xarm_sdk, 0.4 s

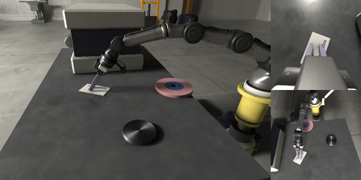R 746 -186 867, 52 -13 -84, -24 -97 0, 20. Camera 702 525 1239, -19 -85 -49, -98 21 2
arm.set_servo_cartesian([746.1, -186.1, 867.1, 179.9, -32.3, -14.0])
arm.set_gripper_position(213)

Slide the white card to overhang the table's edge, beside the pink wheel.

arm.set_servo_cartesian([710.3, -162.6, 854.6, 180.0, -23.7, -14.1])
